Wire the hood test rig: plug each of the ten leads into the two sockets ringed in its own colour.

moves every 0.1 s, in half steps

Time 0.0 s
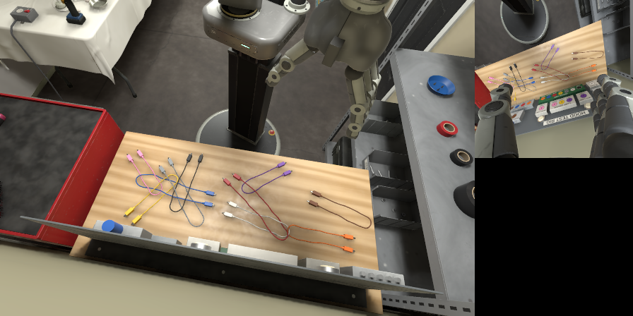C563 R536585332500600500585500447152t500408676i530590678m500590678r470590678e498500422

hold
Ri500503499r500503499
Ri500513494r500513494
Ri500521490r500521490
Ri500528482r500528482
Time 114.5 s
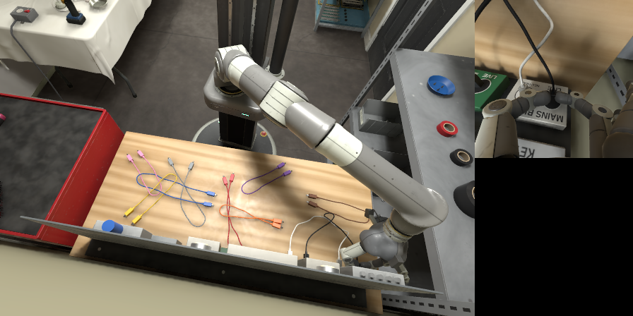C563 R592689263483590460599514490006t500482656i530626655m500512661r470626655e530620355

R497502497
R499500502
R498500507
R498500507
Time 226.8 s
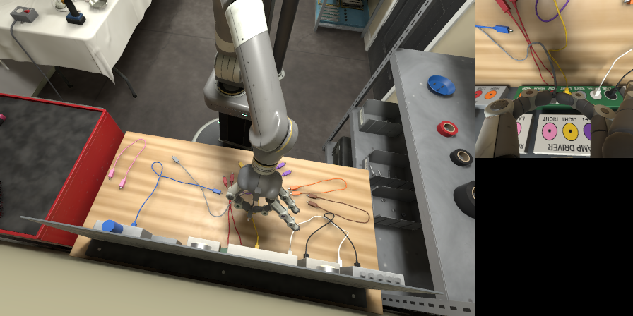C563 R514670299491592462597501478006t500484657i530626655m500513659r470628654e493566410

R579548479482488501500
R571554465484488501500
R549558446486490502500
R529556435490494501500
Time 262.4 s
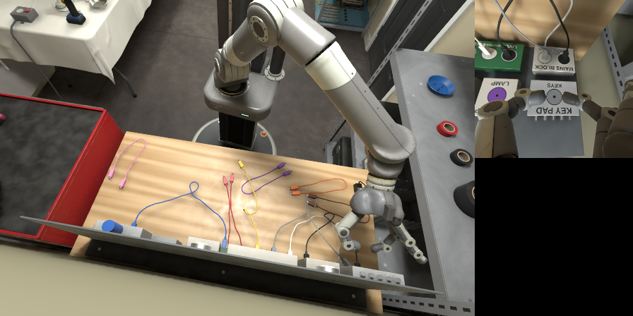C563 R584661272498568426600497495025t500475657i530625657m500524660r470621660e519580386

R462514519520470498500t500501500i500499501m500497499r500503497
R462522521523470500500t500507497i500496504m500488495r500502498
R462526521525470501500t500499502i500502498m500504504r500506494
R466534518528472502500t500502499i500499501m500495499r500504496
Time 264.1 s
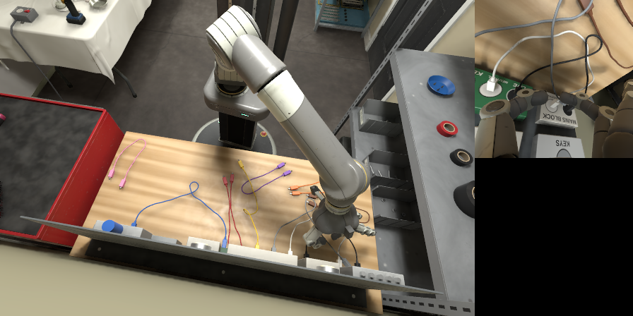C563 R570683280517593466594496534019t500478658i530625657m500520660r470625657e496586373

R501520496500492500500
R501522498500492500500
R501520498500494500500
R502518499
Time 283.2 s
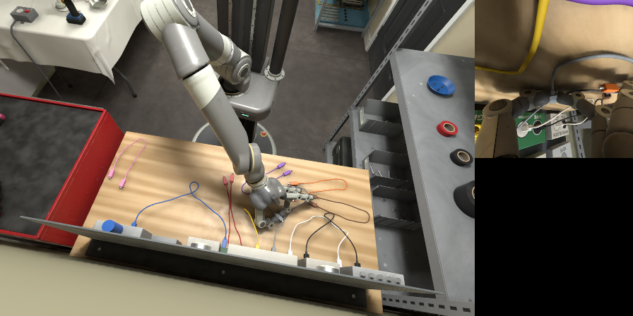C563 R539702301547577457577488563007t500482657i530622659m500513658r470623659e459583388

Rt500521486i500491507m500468477r500493506
Rt500521486i500490508r500492506
Rt500521486i500490508r500492506
Ri500491507r500492506
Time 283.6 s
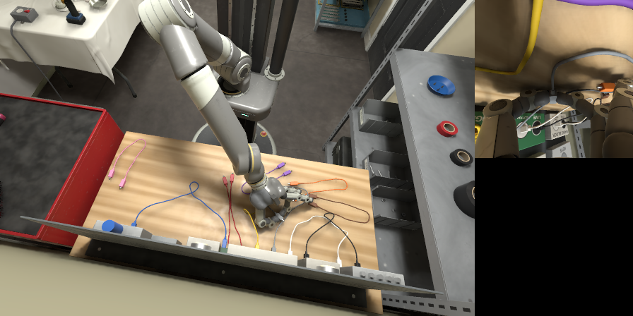C563 R540702301548577459576487563007t500483657i530617664m500513658r470614666e458584387

Rt500521486i500491506r500492505
Rr500492505
Ri500491506r500492505
Ri500492506r500492505
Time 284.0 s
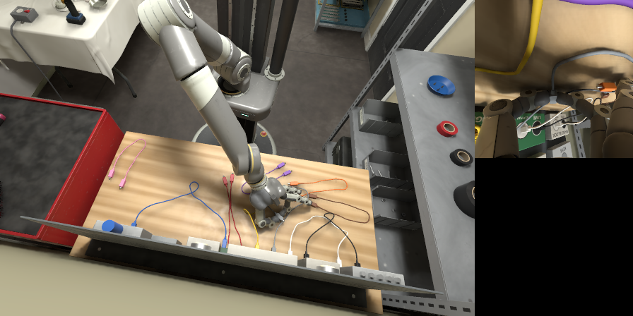C563 R540702301548577459576486563007t500483657i530616664m500513658r470605672e458585387

Ri500507495r500509494
Ri500514487r500519487
Ri500515486
Ri500514486r500515487
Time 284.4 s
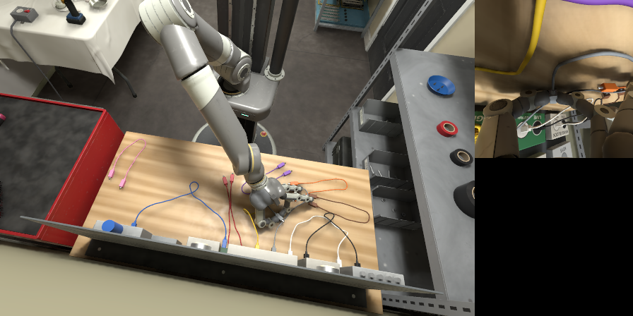C563 R539702301547577458576487563007t500483657i530629653m500513658r470620661e458584387

Ri500502498r500508493
Ri500495505
Ri500493507
hold
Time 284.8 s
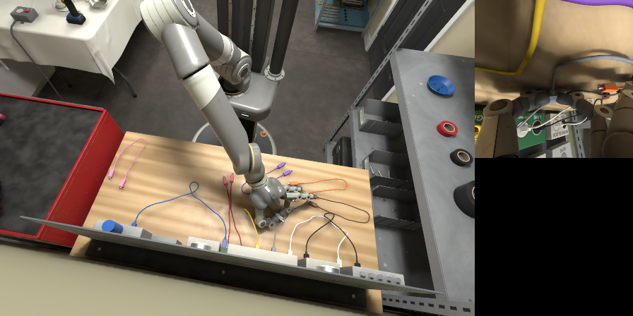C563 R539702301547577458576488563007t500483657i530625656m500513658r470626655e459584388

hold
hold
R498484501
R498466501501502502500
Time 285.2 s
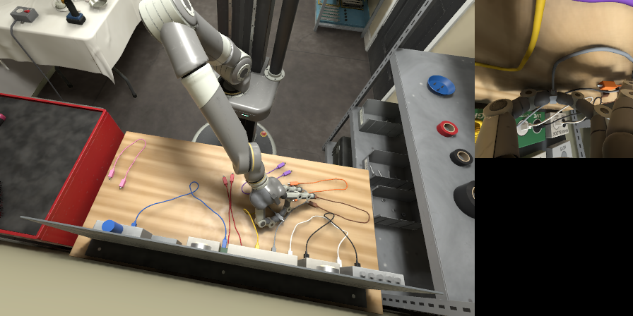C563 R539700301547577458577488563006t500483657i530623659m500513658r470626655e458583388

R500450500503508512500
R502448499507512519500
R504464499506508513500
hold
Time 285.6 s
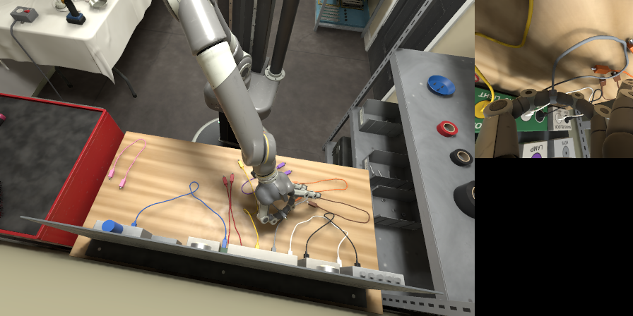C563 R539691301537583458581493558006t500483657i530622659m500513658r470626655e469575396

hold
hold
R502498501
hold
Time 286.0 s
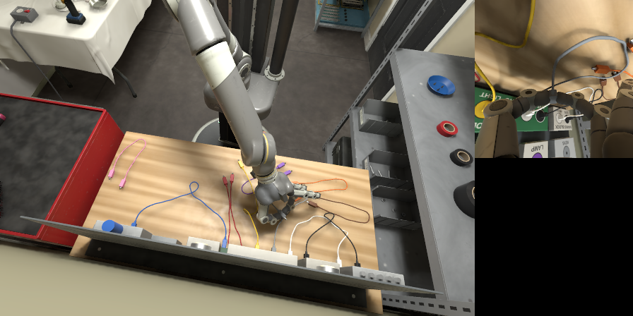C563 R539691301537583458581493558006t500483657i530622659m500513658r470626655e469575396

R500496500
R505476496501502502500
R512454490501506502500
R529438477503514503500
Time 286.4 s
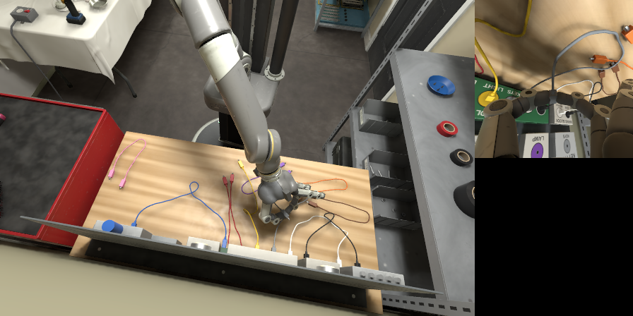C563 R541684299535583457583493555006t500483657i530622659m500513658r470626655e471573398

R548432465506522505500
R562438457508526506500e566494483
R566448454508528506500e549510461
R563458453508530506500e541520448
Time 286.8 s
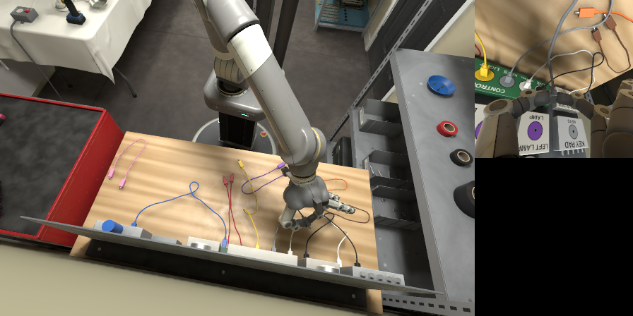C563 R554671289523587457593494537006t500483657i530622659m500513658r470626655e484572395

R569460457507530504500e550524448
R572462460506530505500e561524453
R578462467503530503500
R583464470503532503500
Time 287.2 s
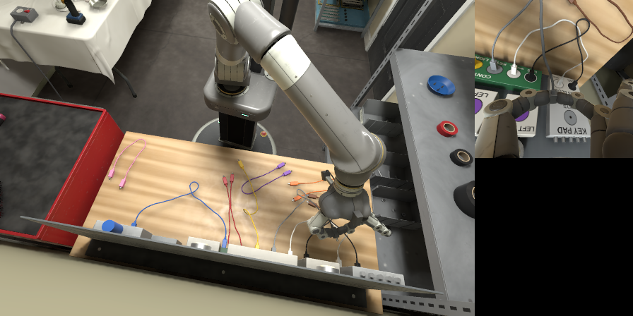C563 R570663281510590457599495514006t500483657i530622659m500513658r470626656e497577384

R588468466503534503500
R588480460502532501500
R561502459502524501500
R528520461501512502500
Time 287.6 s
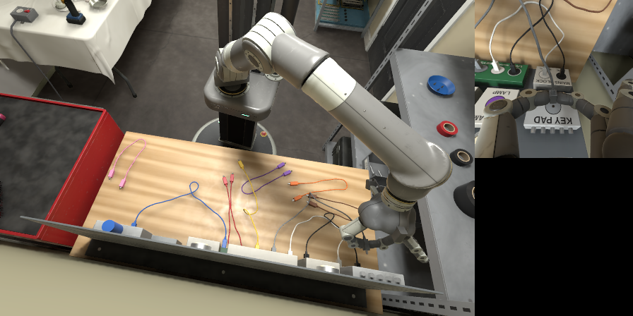C563 R586661273499591459600497492006t500483657i530622659m500513658r470626655e516589373

R507516475498504501500
R502504491
hold
hold
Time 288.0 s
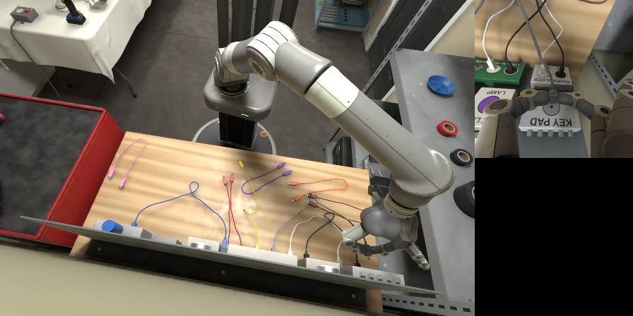C563 R586662270499591458600497491006t500483657i530622659m500513658r470626655e519592371

hold
hold
hold
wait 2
R498500492499504498500
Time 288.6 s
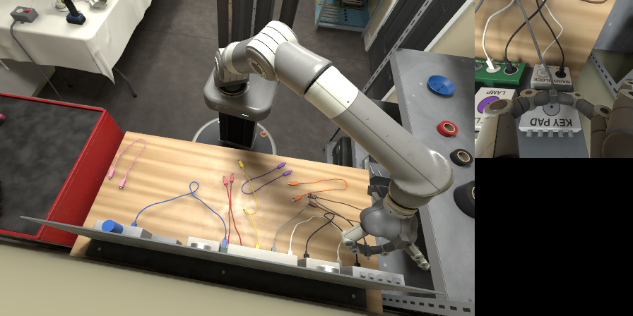C563 R586662270499591458600497491006t500483657i530622659m500513658r470626655e519592371

R497498484499506498500
R497500482500504500500
R498500486
R497500488
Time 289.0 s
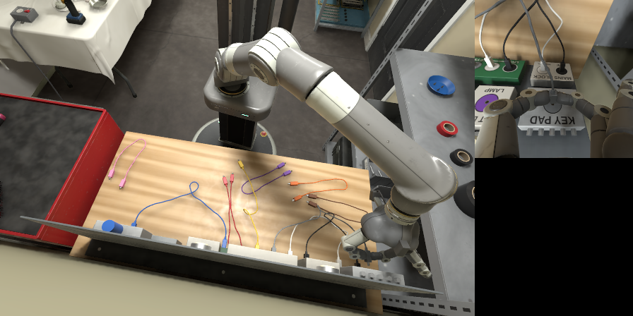C563 R585662267498591458599496488006t500483657i530622659m500513658r470626655e520594369

R497498490
R498500492
R500500492
hold
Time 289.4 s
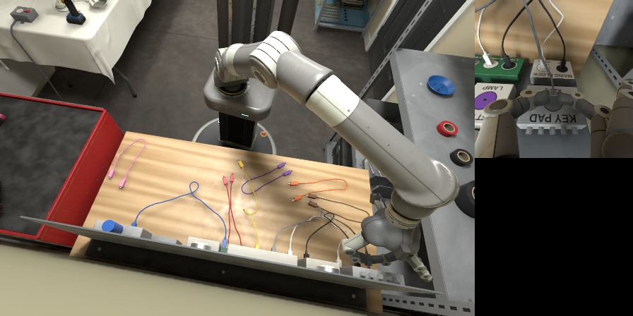C563 R585662265498591458599496489006t500483657i530622659m500513658r470626655e521596368

hold
hold
R499500496
R498502492
R498502492
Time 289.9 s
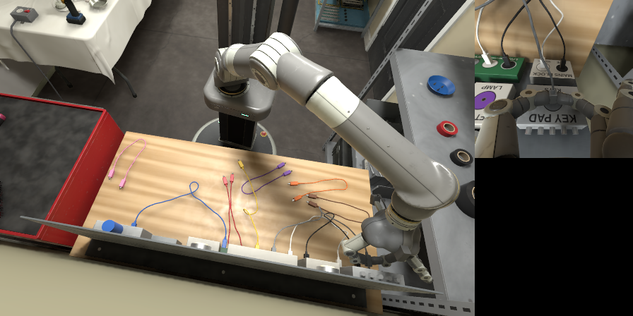C563 R585662264499591458599496489006t500483657i530622659m500513658r470626655e521596367

R497500488
R496500487
R495500483
R494500479
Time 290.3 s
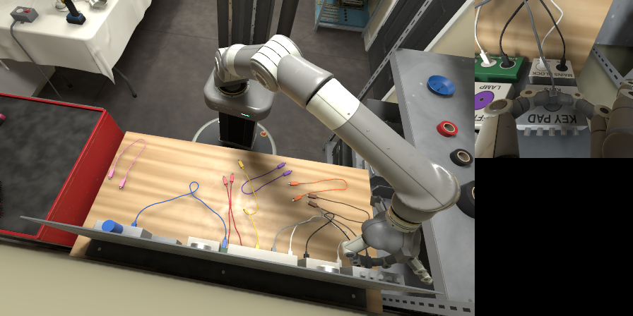C563 R585662263499591458599496489006t500483657i530622659m500513658r470626656e522598367

R494500481
R493502483
R495504489
R495502497
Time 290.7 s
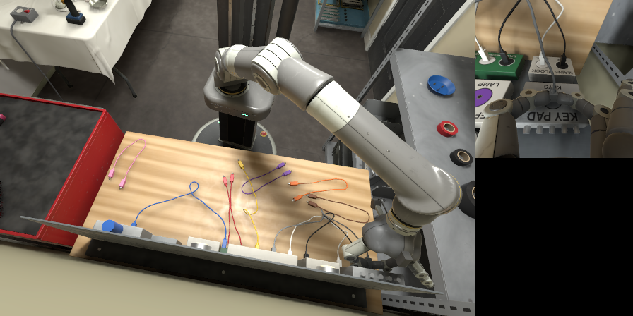C563 R585662262499591458599496489006t500483657i530622659m500513658r470626655e522598366

R497502505
R497500511
R498498515
hold
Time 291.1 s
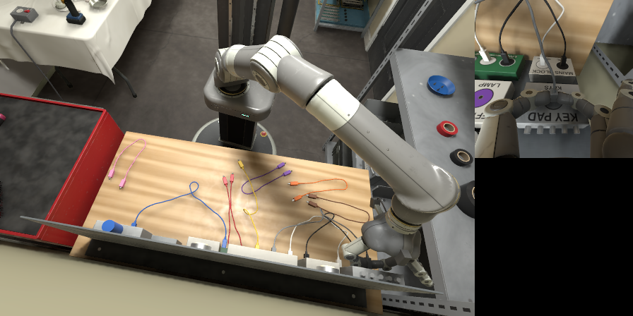C563 R585662262498591458599496489006t500484657i530623659m500513659r470626656e521597367

hold
R497498505
hold
hold
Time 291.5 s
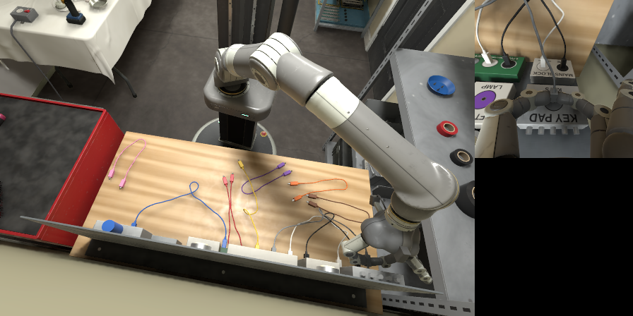C563 R585662264498591458599496489006t500484657i530623659m500513659r470626655e521596367

hold
R499500496
R498502492
R499502490
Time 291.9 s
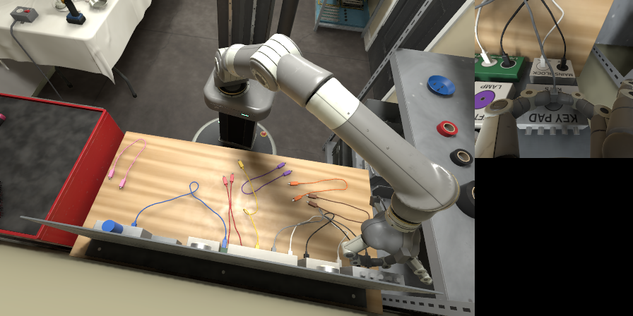C563 R585662263499591458599496489006t500484657i530623659m500513659r470626655e521597367

R496502487
R496502485
R495502483
R494502481
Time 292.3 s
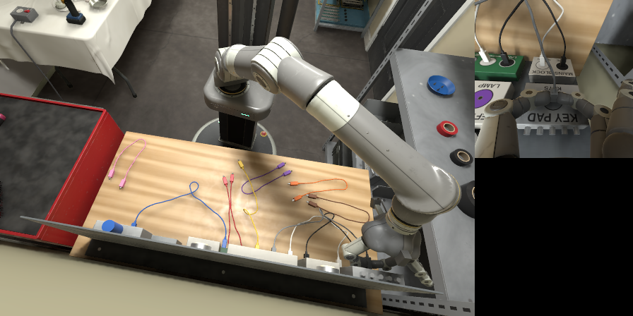C563 R585662262499591458599496489006t500484657i530623659m500513659r470626655e522598366

R494502479
R496502485
hold
hold
R495502483
